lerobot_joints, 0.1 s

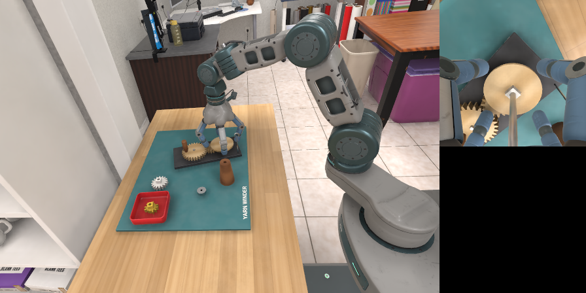R joints 62 -35 23 94 0 62 -129, 500 -333 56, 0 0 -100, -20 98 0, 92, tips 0 -55 157, 56 0 157, 0 56 157, -55 0 157. Torso joints 560. Base. Camera 414 386 607, 10 -78 -62, -99 -5 -10
{"j1.pos": 62.1, "j2.pos": -34.9, "j3.pos": 23.2, "j4.pos": 94.4, "j5.pos": 0.2, "j6.pos": 62.2, "j7.pos": -128.9, "grip.pos": 57, "thumb_x.pos": 0.0, "thumb_y.pos": -55.3, "thumb_z.pos": 156.9, "index_x.pos": 55.7, "index_y.pos": 0.0, "index_z.pos": 157.5, "middle_x.pos": 0.0, "middle_y.pos": 55.7, "middle_z.pos": 157.5, "ring_x.pos": -55.1, "ring_y.pos": 0.0, "ring_z.pos": 157.1, "t1.pos": 559.6, "forward.pos": 0.0, "left.pos": 0.0, "turn_left.pos": 0.0}

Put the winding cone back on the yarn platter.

{"j1.pos": 62.0, "j2.pos": -34.9, "j3.pos": 23.0, "j4.pos": 94.2, "j5.pos": 0.2, "j6.pos": 62.6, "j7.pos": -128.9, "grip.pos": 59, "thumb_x.pos": 0.0, "thumb_y.pos": -56.1, "thumb_z.pos": 156.9, "index_x.pos": 56.3, "index_y.pos": 0.0, "index_z.pos": 157.4, "middle_x.pos": 0.0, "middle_y.pos": 57.1, "middle_z.pos": 157.5, "ring_x.pos": -56.4, "ring_y.pos": 0.0, "ring_z.pos": 157.1, "t1.pos": 559.7, "forward.pos": 0.0, "left.pos": 0.0, "turn_left.pos": 0.0}
